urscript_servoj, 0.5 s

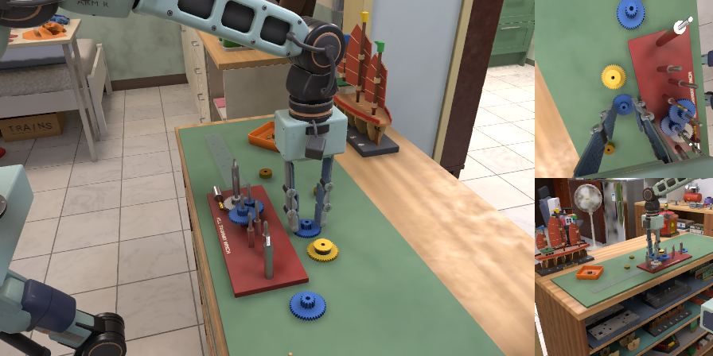R joints 42 48 48 82 -37 67 -79, 586 -126 40, 0 0 -100, -100 0 0, 34. Torso joints 287. Base. Camera 378 -682 465, 21 83 -51, 97 -26 -2
servoj([0.7284, 0.8394, 0.8317, 1.4294, -0.6473, 1.1624, -1.3766])
rq_move(191)
set_torso([0.287])
set_base([0.000, 0.000, 0.0000])

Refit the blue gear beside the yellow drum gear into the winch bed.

servoj([0.7279, 0.8395, 0.8314, 1.4302, -0.6477, 1.1609, -1.3755])
rq_move(239)
set_base([0.000, 0.000, 0.0001])
